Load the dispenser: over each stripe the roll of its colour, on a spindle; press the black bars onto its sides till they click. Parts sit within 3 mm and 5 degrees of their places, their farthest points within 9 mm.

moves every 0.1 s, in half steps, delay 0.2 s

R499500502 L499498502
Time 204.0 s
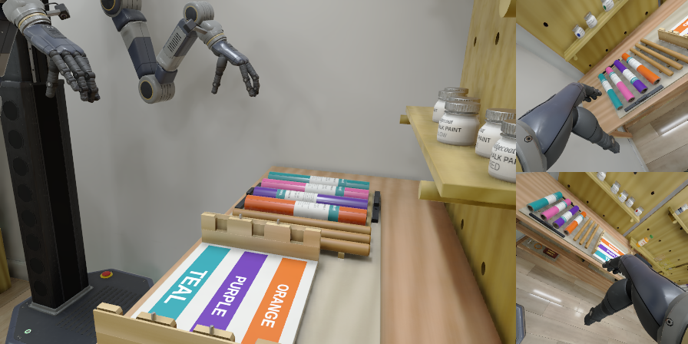C517 R402528457500600500593500464096t515488623i521606624m504606625r487607622l472604602e336539477 L482532532500600500407500536096t515512623i521394624m504394625r487393622l472396602e417535577

hold
Ri501500500r500489501l500498501
Ri502500500m501500500r500458494l502476507
Ri502500500m502500500r502437467l506446496
Rm502500500r503450448l507439468
Rr502477457l505462455
Rl501489465
Rl500500486
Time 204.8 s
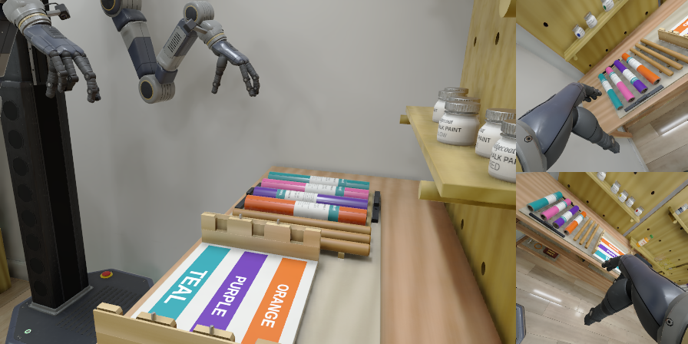C517 R402528457500600500593500464096t515488623i523606624m506606625r490540581l478541586e336539477 L482532531500600500407500536096t515512623i521394624m504394625r487393622l472396602e417535577

Rr500500498l500502495
Rr500500498l500501497
Rr500500498 Li501500500r500511501l500502501
Rr500500498l501500499 Li502500500m501500500r500542494l502524507
Rl501500499 Li502500500m502500500r502563467l506554496
Rr500500498 Lr503551448l507561468
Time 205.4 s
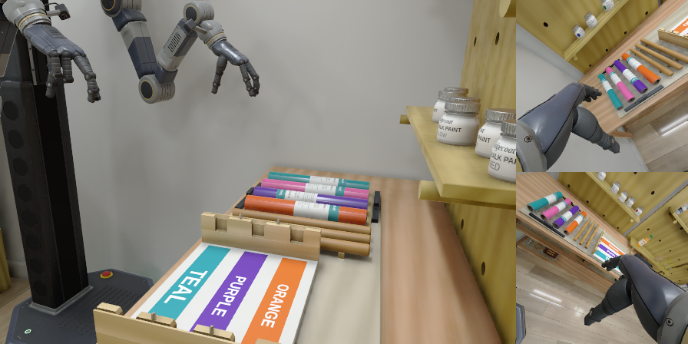C517 R402528457500600500593500464096t515488623i523606624m506606625r490539569l478539561e336539477 L482532531500600500407500536096t515512623i521394624m504394625r487396622l472396603e417535577

Rr500501499 Lr502523457l505538455
Rr500501499 Ll501511465
Ll500500486
Rt500501500i500498501m500499500 Lt500499500i501502501m500501500r500499495l500499494
R500500503500496500500t500509501i500488501m500491500 L496502502500504500500t500491501i500512501m500509500
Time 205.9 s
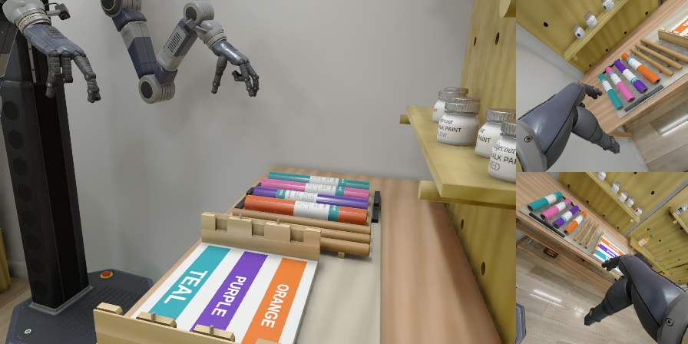C517 R402528457500600500593500464096t515488623i523606624m506606625r490540567l479539560e336539477 L482532531500600500407500536096t515512623i523394624m506394625r490461571l479462566e417535577

R507502504500492500500t500512501i500486501m500488500 L492504501500508500500t500489501i500514501m500512500
R516508506498484499500t500514501i501489500m500488500 L484510500498518499500t500485501i500512500m500512500
R527514508500474497500t500510501i501490500m500488500 L479516497498528499500t500487500i500510499m500512500
R533518511501470498500t500507500i500489500m500488500 L473520498500532500500t500487500i500511500m500512500
R536518510500468500500t500507500i500489500m500488500 L471520496500534500500t500493500i500505500m500511500
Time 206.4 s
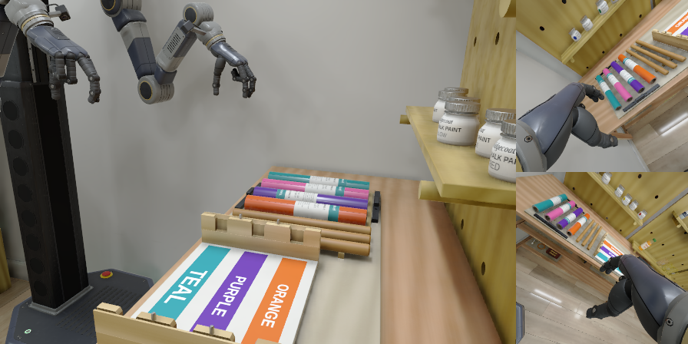C517 R404529458500600500596500471079t515500624i523591626m506595625r490540566l479539560e336539477 L481533531500600500410500543079t515500624i523409626m506405625r490460566l478461560e415536578

R537518509500466497500t500508500i500489500m500488500 L471520496500536500500t500495500i500504500m500505500
R536518508500466497500t500510500i500488500m500488500 L471520496499536502500t500497500m500501500l501500499
R535518509500466497500t500510500i500492500m500488500 L473520498499536502500t501488499i500507500m500504499r500500498l501500498
R536518510500466497500t500510500i500494500m500495500 L471520496500536500500t500497500i500502500m500503500r500500499l500500499
R536518510500466497500t500510500i500497500m500496500 L471520496498534499500t500490499i500505500m500507499r500500498l500500498
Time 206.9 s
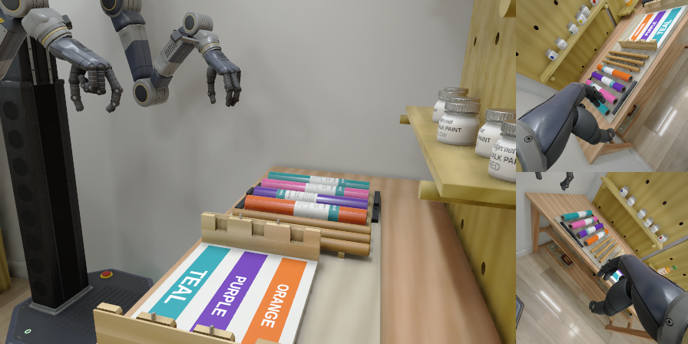C517 R414534460501600500600499502047t515513625i524574626m506576625r490540566l479539560e336538471 L473539530500600500429500570054t515488624i523419625m506418625r490460566l478461560e410539583

R536518510501466498500t501508498i499493498m500495498r500500499l500500499e510482455 L471520496497534500500t499505500i500497500m501499500r500500501l500500501
R536518510501466498500t500503500i500499500m500498500l500499500 L471520496500536500500
R537518509500466497500t500507498i500497499m500497499 L471522496500536500500i500497500
R537518509500466497500t501515496i499494498m500494498r500500497l500500498 L474522496499536502500
R536518510500466497500t500499500i500501500m500501500r500500501l500501500 L473520498500536500500
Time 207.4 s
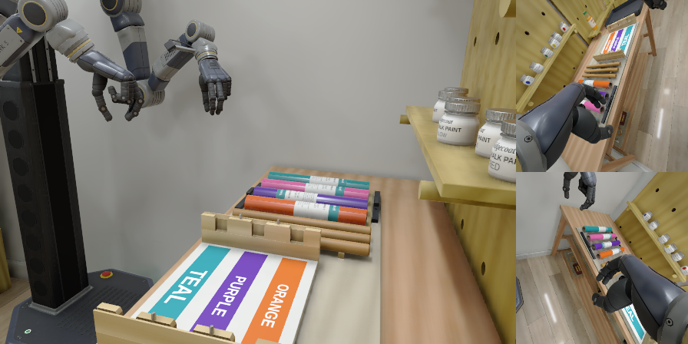C517 R425540462502600501594498535025t516526624i523565625m506566624r490540566l479539559e339533460 L466545528500600499457501590048t515484624i523421625m507421625r490460566l479461559e406540586

R535518509500468497500r500500501l500500501 L471520496500536500500
R533518511498468499500 L471522496499534502500
R527514508498474499500 L471520496500534500500
R517508505501484498500 L471520496500536500500
R507504504501492498500 L473520498500536500500
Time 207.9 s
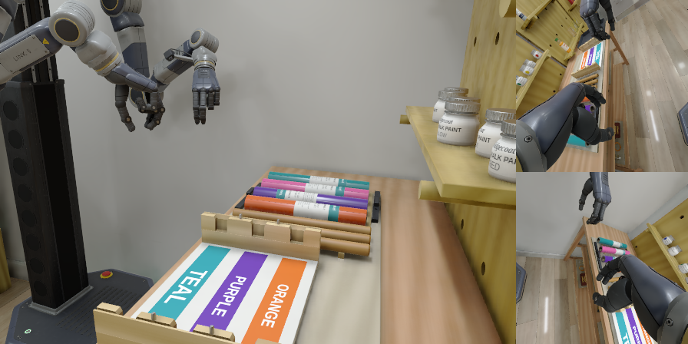C517 R436545465502600502578497563025t515527624i523567625m506567625r490540566l478539560e348528450 L458551527500600499490501600051t514486624i523420625m507420625r490460566l479461560e404541587

R502500504 L473520498500534500500
L471520496499534502500
R499498502500500500500 L471520496499536502500
L473520495498536499500
L471520496500536500500
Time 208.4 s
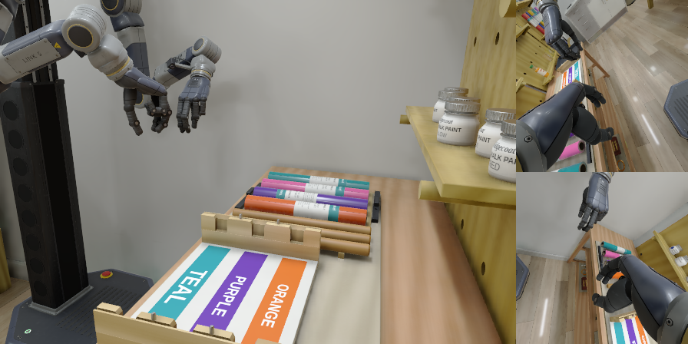C517 R439546465503600502572496569027t515526624i523567625m506567625r490540566l478539560e351527448 L451557525499600499524501597051t514486624i523420625m507420625r490460566l479461560e405541587

L471520496500536500500
L471520496500536500500
L473520498500534500500
L474520496500534500500
L479516497499528502500
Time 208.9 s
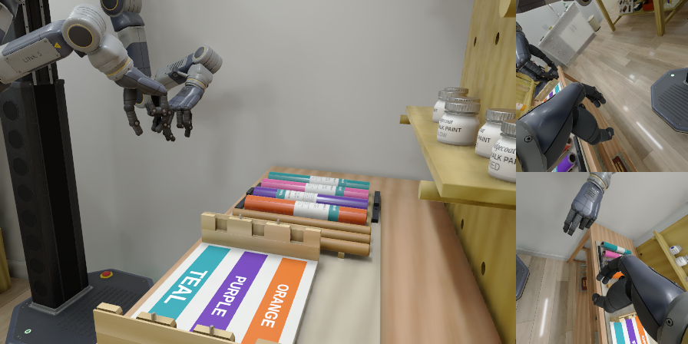C517 R439546465503600502572496569027t515526624i523567625m506567625r490540566l478539560e351527448 L443563524499600499556501583051t514486624i523420625m507420625r490460566l479461560e406540587

L484510500499518502500
L492504501498510499500
hold
L499500502
L499500502
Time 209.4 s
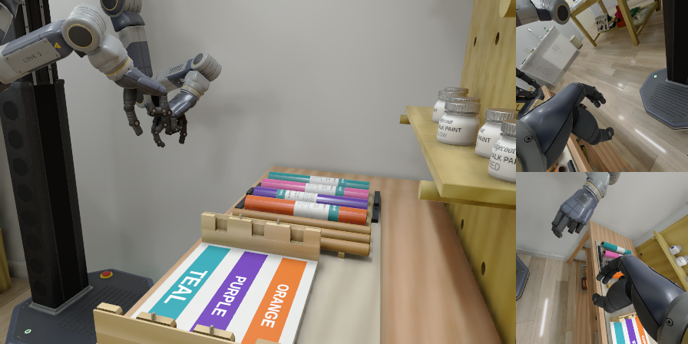C517 R439546465503600502572496569027t515526624i523567625m506567625r490540566l478539560e351527448 L438567523499600498574502568051t514486624i523420625m507420625r490460566l479461560e407540586

hold
hold
hold
R496498505 L497498503
hold
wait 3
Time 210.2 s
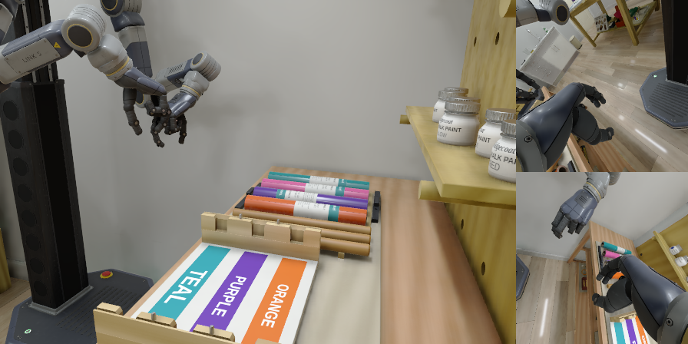C517 R438546465503600502572496569027t515526624i523567625m506567625r490540566l478539560e350527448 L438567523499600498574502568051t514486624i523420625m507420625r490460566l479461560e407540586

R502498501
R506494500498498496500
R511488499497498495500e513504506
R518486500497498492500e524510515
R523484499497498492500e528514519
R524484497495500490500e531516525
R525486498496500489500e533518532
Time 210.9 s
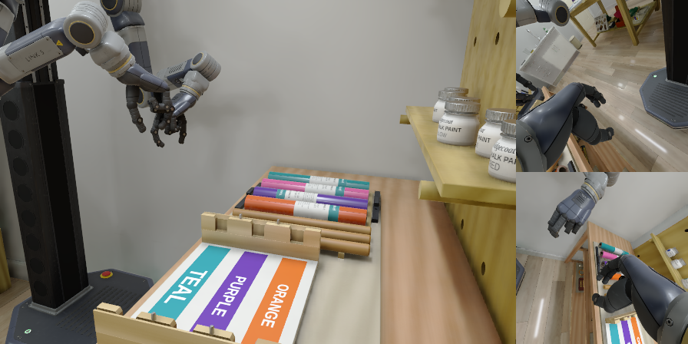C517 R442544465508600501571494570027t515526624i523567625m506567625r490540566l478539560e355529451 L438567523499600498574502568051t514486624i523420625m507420625r490460566l479461560e407540586

R524488497498500490500e534518537
R520494496498500493500e534518540
R513502498498500496500e530518545
R507510498e526518549
R498518499500502500500e522518551
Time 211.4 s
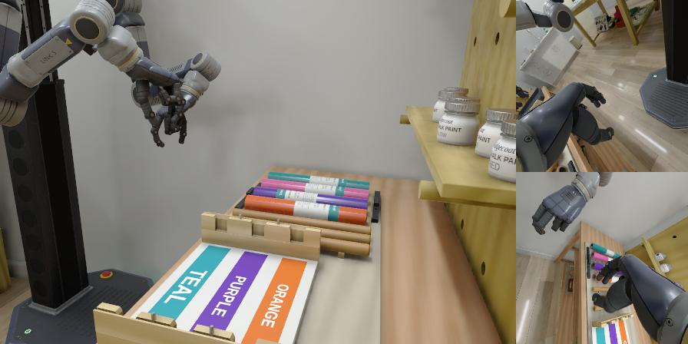C517 R449542463515599499570490571027t515526624i523567625m506567625r490540566l478539560e364534462 L438567523499600498574502568051t514486624i523420625m507420625r490460566l479461560e407540586

R492526501502502501500e515516550
R486532501502502504500e512514547
R482536503502500507500e509512545
R478540504502500510500e505510539
R475538504502502510500e502508534
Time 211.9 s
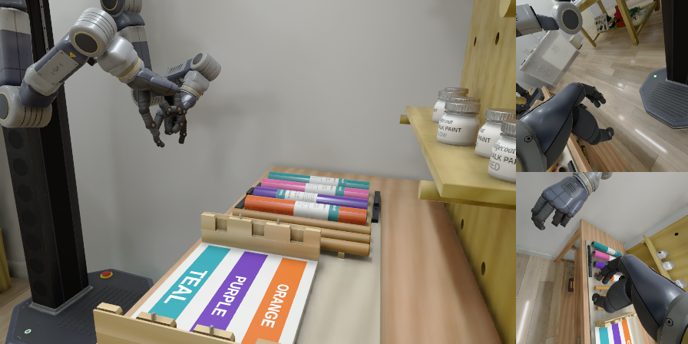C517 R447549463513599500571491570027t515526624i523567625m506567625r490540566l478539560e367538476 L438567523499600498574502568051t514486624i523420625m507420625r490460566l479461560e407540586

R473536503502500510500e501506530
R476530503502500510500e499504523
R478524504501500508500e498502517
R483516504e498502511
R492508503500500503500e500502506
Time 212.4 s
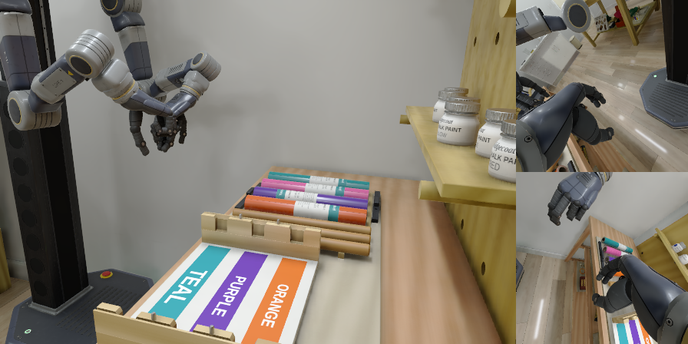C517 R441558464505600502572495569027t515526624i523567625m506567625r490540566l478539560e367540483 L438567523499600498574502568051t514486624i523420625m507420625r490460566l479461560e407540586

hold
hold
hold
hold
B503498503
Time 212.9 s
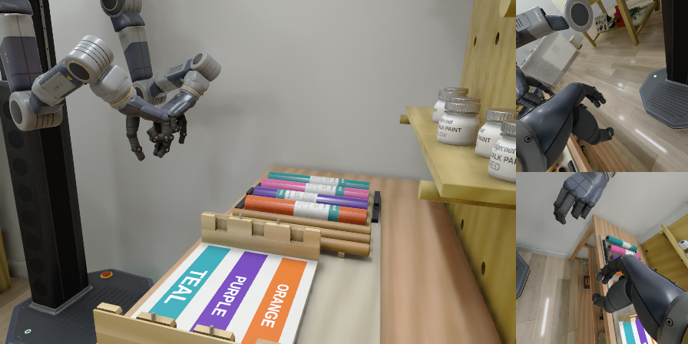C517 R439561464502600502572497569027t515526624i523567625m506567625r490540566l478539560e367540484 L438567523499600498574502568051t514486624i523420625m507420625r490460566l479461560e407540586

B509492510
B517485518
R502502494 B525478526
B532472533
B538468540
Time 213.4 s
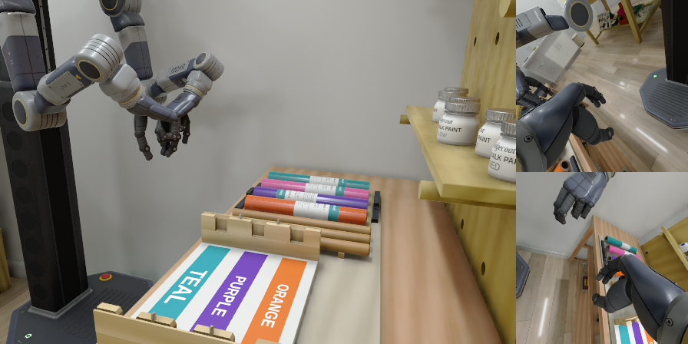C517 R446560462502600502569497572027t515526624i523567625m506567625r490540566l478539560e371540480 L442566521499600498571502571051t514486624i523420625m507420625r490460566l479461560e409540583

L498500499 B543464545
B546461549
B549459552
B550459553
B550459552
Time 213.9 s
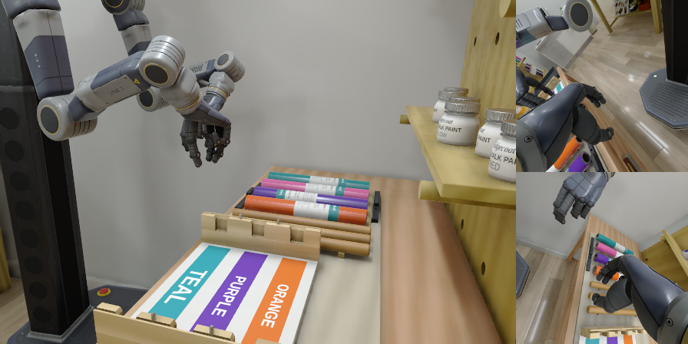C517 R475561453502600503556497583027t515526624i523567625m506567625r490540566l478539560e397540460 L462567510499600498558502582051t514486624i523420625m507420625r490460566l479461560e418540567

B548461550
B545463547
B540466543
B534470537
B528476530
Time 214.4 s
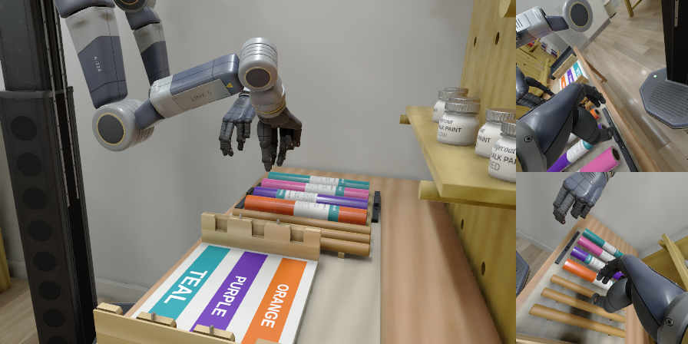C517 R514561450501600503537497593027t515526624i523567625m506567625r490540566l478539560e439540439 L489567503500600498539502592051t514486624i523420625m507420625r490460566l479461560e434540548

L495498503500500500500 B521482523
L496498505 B513488515
B505495506
hold
hold
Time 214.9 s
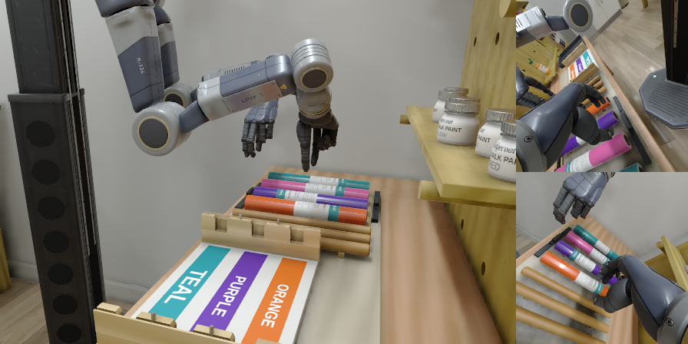C517 R528561451500600503530497595027t515526624i523567625m506567625r490540566l478539560e453540434 L498567502499600498532502595051t514486624i523420625m507420625r490460566l479461560e440540543

hold
hold
hold
hold
hold
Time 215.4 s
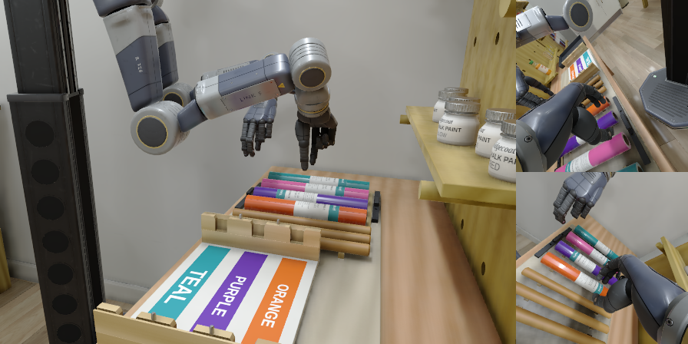C517 R527561451501600503530497595027t515526624i523567625m506567625r490540566l478539560e453540434 L498567503500600498532502595051t514486624i523420625m507420625r490460566l479461560e441540543

hold
R496512502 L494514500
R493528502 L496530499
R490550502 L493552499
R487566502 L490568499500498500500
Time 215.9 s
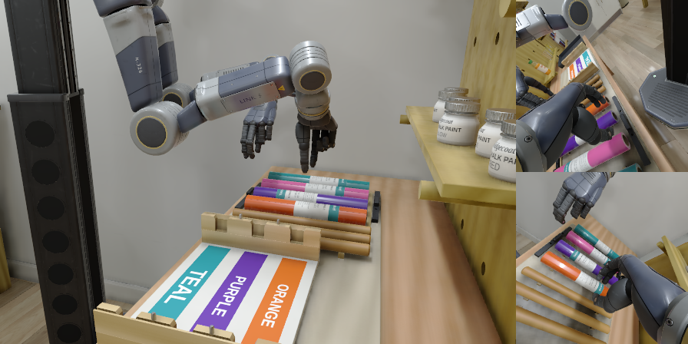C517 R527563451501600503530497595027t515526624i523567625m506567625r490540566l478539560e453540434 L497569502499600498532502595051t514486624i523420625m507420625r490460566l479461560e440540543

R487572502501498498500 L490572499
R490570502 L496568499
R493568502 L497558500
R497564500 L499548502
R499554502498500499500 L500534500
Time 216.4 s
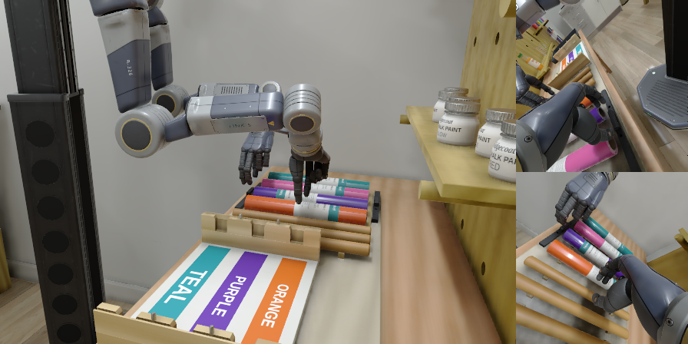C517 R524581452501600504529496596027t515526624i523567625m506567625r490540566l478539560e446542435 L496587502499600498531502595051t514486624i523420625m507420625r490460566l479461560e435541543

R499544502 L498522499
R497532500 L497512500
R497522500
hold
R499502502m500501501
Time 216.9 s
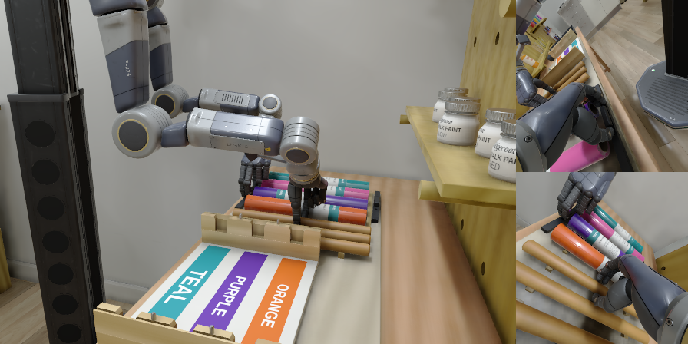C517 R524595452501600503530496595026t515526624i523567625m506566624r490540566l478539560e444542435 L496595502499600498532502595051t514486624i523420625m507420625r490460566l479461560e435541543

Rm501502501
hold
Rt500503501i500497501m500498501 Lt501495500i500504500m500504500
Rt500504500i500496500m500496500 Lt501494500i500505500
Rt500505500i500495500m500496500 Li500505500m500504500
Rt500501500i500494500 Lt500501500i501500500m500501500
Rt500502500i500499500m500499500 Lt500494500i500503500m499502500r500500499l500500499
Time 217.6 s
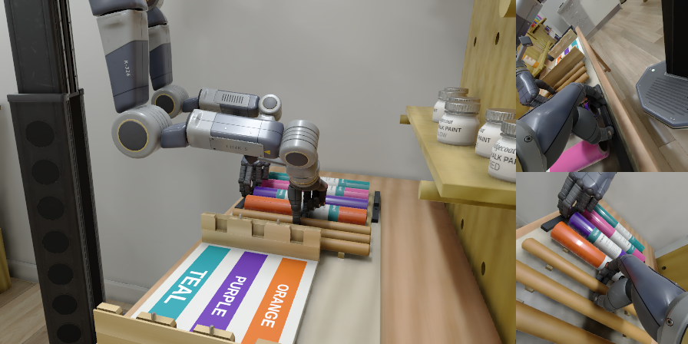C517 R524595452501600503529496595021t515528625i524564626m506564625r490540566l478539560e444542435 L496595502499600498531502595045t515483624i523423625m507423625r490460566l479461560e435541543

Rt500509498i499497499m500497499r500500499l501500499 Lt501486498i499506499m499505499r500500497l501500497
R498500499t501517495i499495497m499494497r500500497l501500497 Lt501480496i499509498m500508498
Rt502520494i499492497m499491496 Lt501482496m500508498r500500497l501499497
Ri499491497r500500497l501500497 L500496500t501482497i499511499m500510498r500500497l501499497
Ri499490497m500490496r500500497l501501497 L500482500i499511499
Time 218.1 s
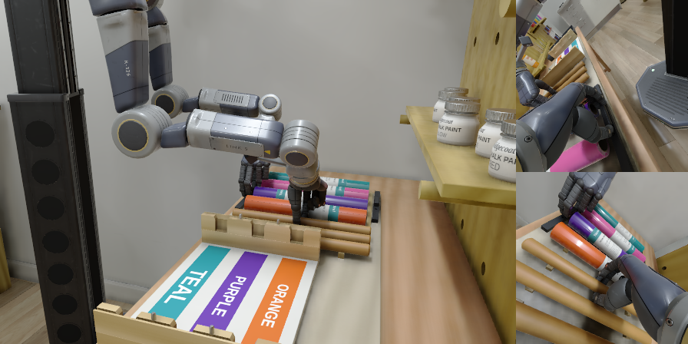C517 R524595452501600503529497596019t515529624i523563625m506563625r490540564l479539558e444542435 L496595502499600498531502595042t515481624i524424625m506424625r490460563l479461557e435541543

L497464500r500500497l500500498
Rr500500497l500500498 L499436502t501481496l500500498
Rr500500497l500500498 L497414503500498500500m500508498r500499497l500500498
L496412510498490499500
L497422519498480499500t502481496r500499498l500499498
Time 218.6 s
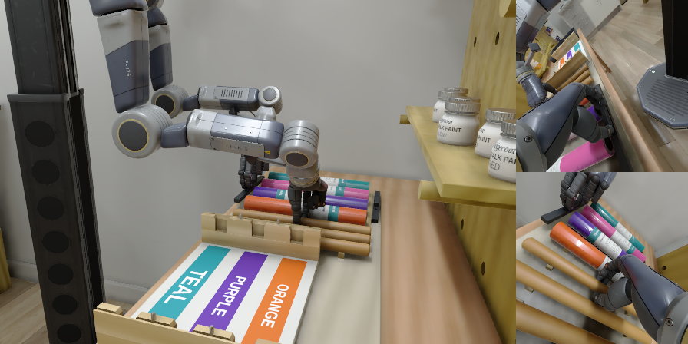C517 R524595452501600503529497595018t515529624i524562625m507562625r490540560l479539554e444542435 L496584502500600498531502595042t514481624i524425626m506425625r490460559l479460553e435541543

Rm499491497r500501498l500501498 L495440527498472499500
R499496502 L495456533497468500500
R499482502 L495466536496466499500r500499499l500499499
R497464503t502519494r500502499l500501499 L494468534497464497500
R491444511 L495468533497464497500
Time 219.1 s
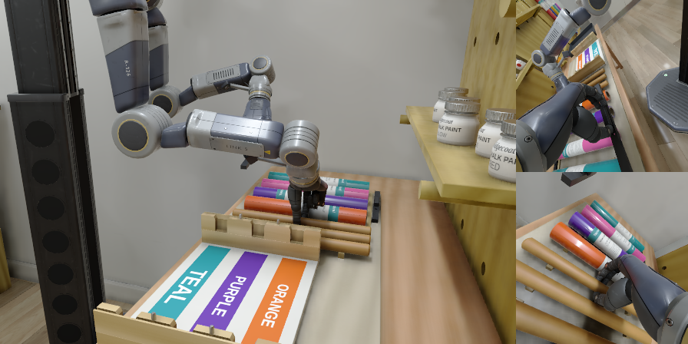C517 R524595452501600503530496595018t515529624i524562625m506562625r490540557l479540552e444542435 L496567508501600497511503599042t514481624i524425626m506425625r490459557l478459551e431542543

R480432525 L497468534497464497500r499498499
R466448550r499502499 L494468534498464499500
R452472573502500501500 L494468534497464500500
R446488583 L495468533496466499500
R443496586 L497468534497466497500
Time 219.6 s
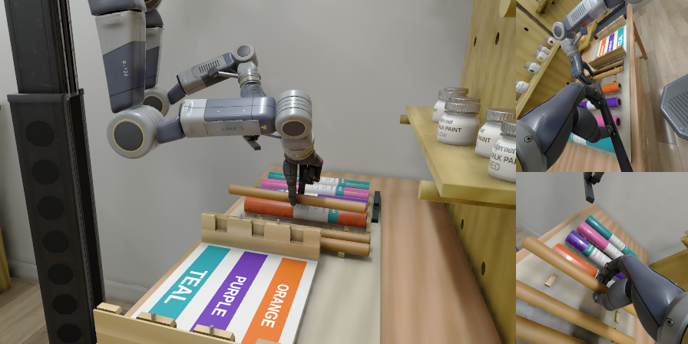C517 R520582458501600503529497596018t515529624i524562625m506562625r490542556l478541551e440543436 L495559517505600495476506597042t514481624i524425626m506425625r490457556l478458550e422543541

R443498586501500498500 L495468533497464497500
R445498584 L494468534497464497500
R443498583503500500500 L494468534497466497500
R442498585 L495468533497466497500
R445498584 L496468531497464497500
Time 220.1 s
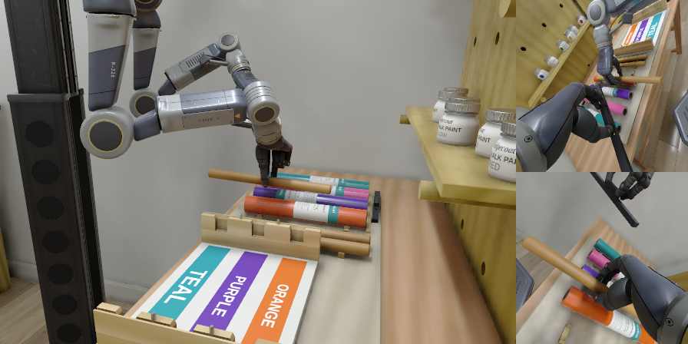C517 R504580484502600504530496595018t515529624i524562625m506562625r490543556l478541551e426543434 L494549528510599493442511581042t514481624i524425626m506425625r490457555l478458550e416543538

R445498584 L495468533497464500500
R445498584 L495468533497466500500
R445498584503500500500 L495466533497466497500
R445498584 L495468533497464497500
R442496585 L495468533497464497500
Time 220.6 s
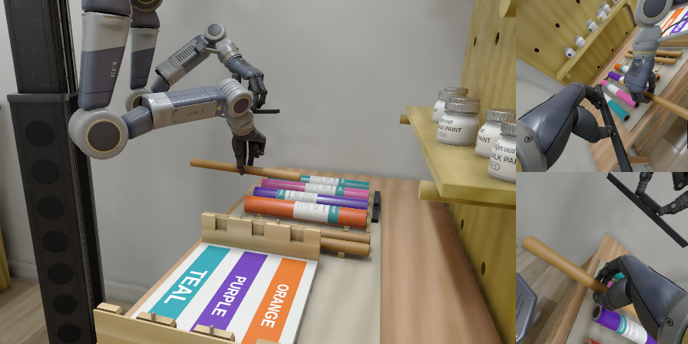C517 R489580508501600505530495595018t515529624i524562625m506562625r490543556l478541551e426542431 L494540537513599494419514557042t514481624i524425626m506425625r490457555l478458550e414543537

R445496584 L495468533497466497500
R446500583503500500500 L496470529498468499500
R450512576 L496478520498476499500
R458526567 L497486513498484499500
R475542544 L498492506
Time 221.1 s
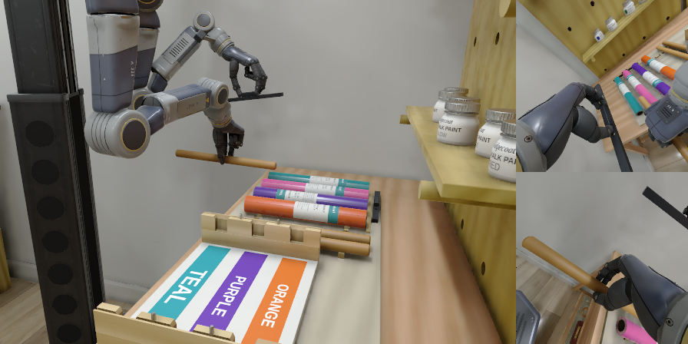C517 R475580530502600506529494595018t515529624i524562625m506562625r490543556l478541551e434543433 L493532546517599496406517529042t514481624i524425626m506425625r490457555l478458550e415543537

R489554522
R498550506
R501534498
R503516497
R500504497
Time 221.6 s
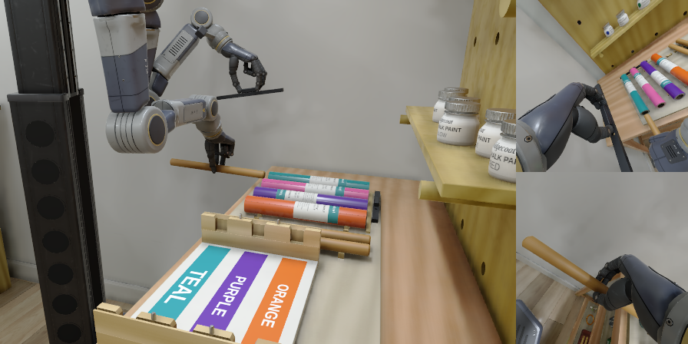C517 R469592541502600506529494595018t515529624i524562625m506562625r490543556l478541551e441543438 L493530548517598496404518522042t514481624i524425626m506425625r490457555l478458550e415543537

R498500499501500498500
R498498499
hold
hold
hold
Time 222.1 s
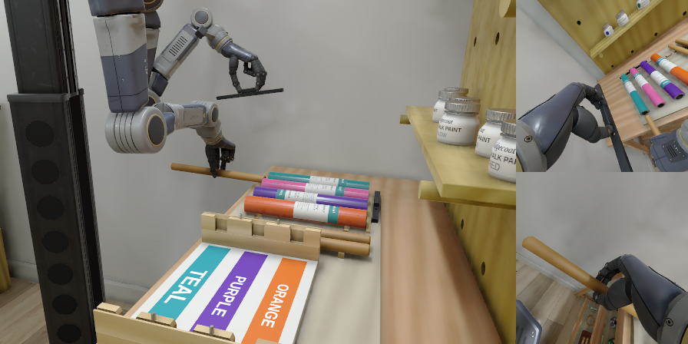C517 R469594541502600507529493595018t515529624i524562625m506562625r490543556l478541551e440543437 L493530548517598496404518523042t514481624i524425626m506425625r490457555l478458550e415543537

hold
hold
R500498497 L498498496
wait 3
R504498495500500497500 Lt503481496i498510498
R510498495498500496500
R514500493
R518500492500500497500
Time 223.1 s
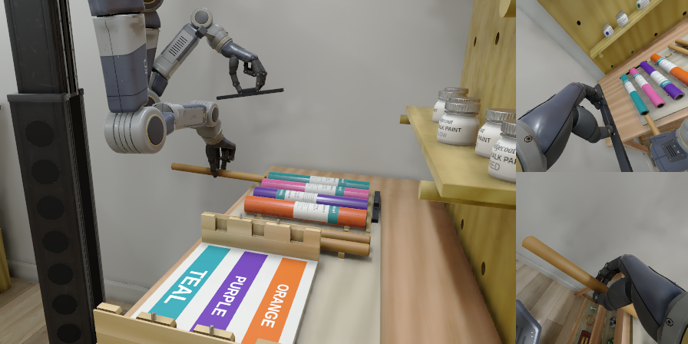C517 R470594540503600507529493595018t515529624i524562625m506562625r490543556l478541551e440543437 L493530547517598496404518523042t515481624i524425626m506425625r490457555l478458550e415543537

R517498493
R512498495
R508498497
hold
R498498499
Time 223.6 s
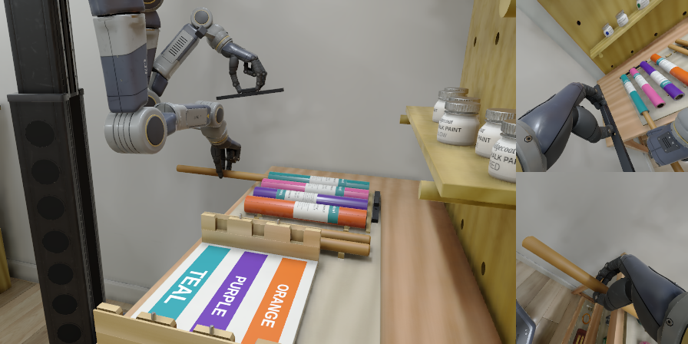C517 R474594539505600506529493595018t515529624i524562625m506562625r490543556l478541551e440543437 L493530547517598496404518523042t516481624i524425626m506425625r490457555l478458550e415543537

hold
R498498499
R508498497
R522498493 Lt501481496m501508498
R544500486
R561500479
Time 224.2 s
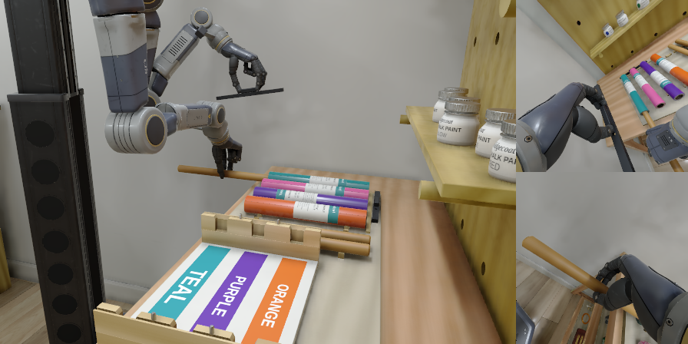C517 R476594539505600506529493595018t515529624i524562625m506562625r490543556l478541551e441543437 L493530547517598496404518523042t516481624i524425626m506425625r490457555l478458550e415543537

R568500477
R572498475
R571498477t501519494m500490495
R565498480
R547500483
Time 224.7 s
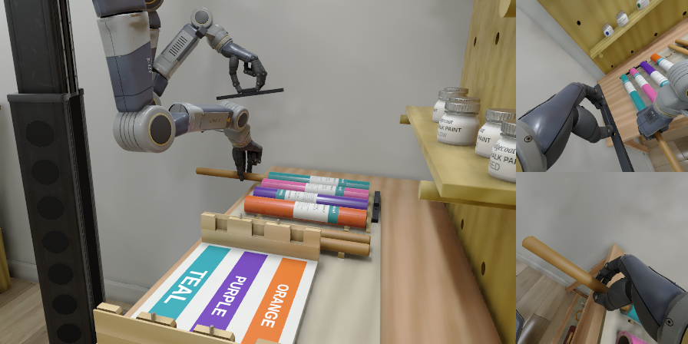C517 R492595534505600506529493595018t515529624i524562625m506562625r490543556l478541551e445542439 L493530547517598496404518523042t515481624i524425626m507425625r490457555l478458550e415543537

R529498488
R512498495
hold
R498498499
hold
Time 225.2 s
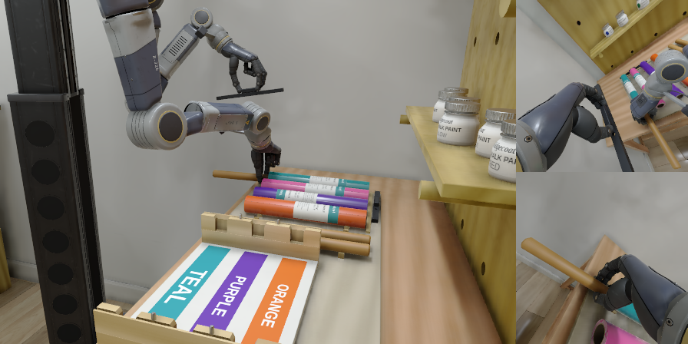C517 R504595530504600506529493595018t515529624i524562625m507562625r490543556l478541551e450541440 L493530547517598496404518523042t515481624i524425626m507425625r490457555l478458550e415543537

Rt501515496i498494498m499493497 Lt500481496
Rt500505499i499498499m500498499
Rt500499500i500501500m500501500
Rt500498500i501502500m500502500
Rt500497500i501503500m500503500
Rt500496500i500504500m500504500
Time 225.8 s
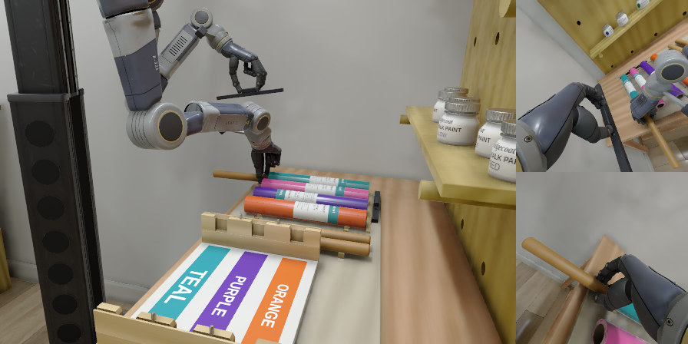C517 R504595530505600506529493595021t515527625i524563625m507564625r490543556l478541551e450541440 L493530547517598496404518523042t514481624i524425626m507425625r490457555l478458550e415543537

Rt500489500i500512500m500512500r500498504l500499504
Rt500489500i500513500m500513500l500499503
Rr500498507l501498506
Rm499504500r500499504l500500503
Rr500500504l500500503
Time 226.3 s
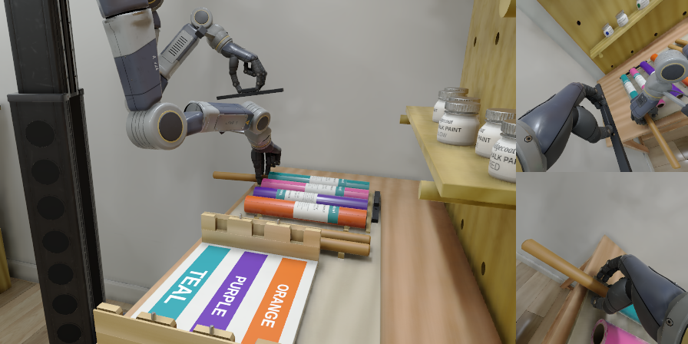C517 R504595530505600506529493595045t515516625i524577625m507577625r490541559l478540554e450541440 L493530547517598496404518523042t514481624i524425626m507425625r490457555l478458550e415543537

Rr500500502l500500502
R496498499r500500502
R485496502499500502500r500500502 Lt503481496
R468492509496500505500l501500501
R443490517496500505500r500499501
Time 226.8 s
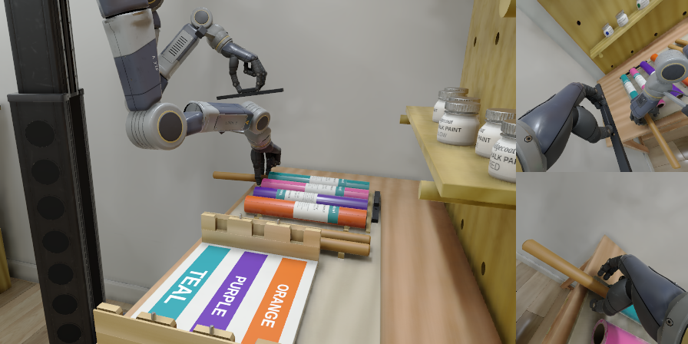C517 R503594530504600506529493595050t515514625i524579625m506579625r490541565l478540558e449541440 L493530547517598496404518523042t514481624i524425626m507425625r490457555l478458550e415543537

R421488524497500503500
R407492527
R404496528l500499501
R403496526
R405496526
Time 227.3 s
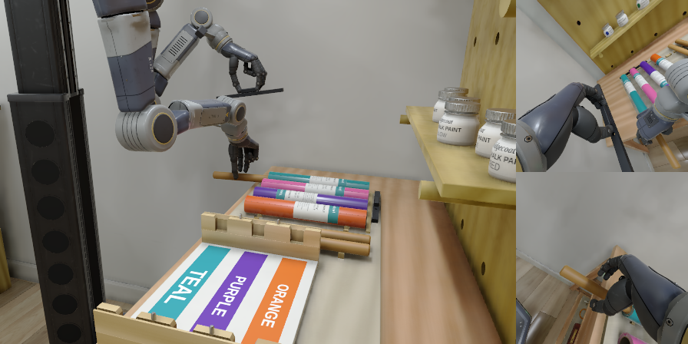C517 R484593536502600503529496596050t515514625i524579625m506579625r490540566l479540559e445542439 L493530547517598496404518523042t515481624i524425626m507425625r490457555l478458550e415543537

R411500520
R421504508
R438512486
R458520469
R491516468
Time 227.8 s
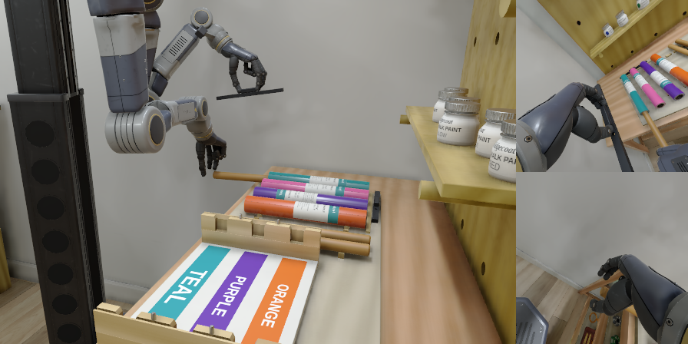C517 R459593540502600503529496596050t515514625i524579625m506579625r490540566l478539560e439543436 L493530547517598496404518523042t515481624i524425626m507425625r490457555l478458550e415543537

R525508474
R551502478
R567498479
R576498477
R582498473
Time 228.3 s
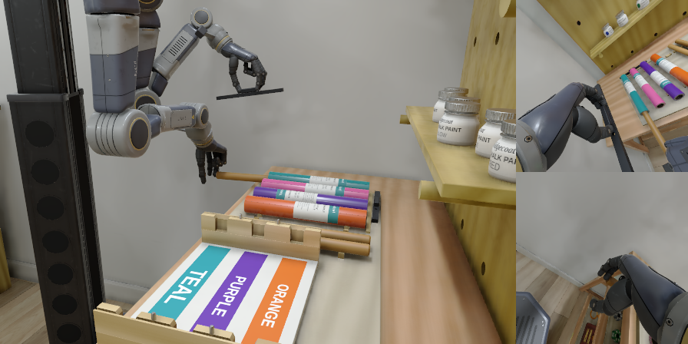C517 R465596533501600504529496596050t515514625i524579625m506579625r490540566l478539560e434543432 L493530547517598496404518523042t515481624i524425626m507425625r490457555l478458550e415543537

R586496472
R586496472
R582498473
R574498477
R553498482
